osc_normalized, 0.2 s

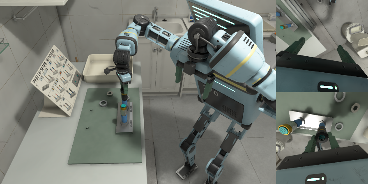R 424 -395 179, 0 0 -100, -31 -95 0, 40. L 431 23 450, 0 0 -100, 0 100 0, 110. Base. Camera 955 336 912, -50 -58 -64, -75 66 0

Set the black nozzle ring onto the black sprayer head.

[0.007, -0.006, 0.001, 0.000, 0.000, 0.000, 0.38, 0.000, 0.000, 0.000, 0.000, 0.000, 0.000, -1.00, 0.000, 0.000, 0.000]
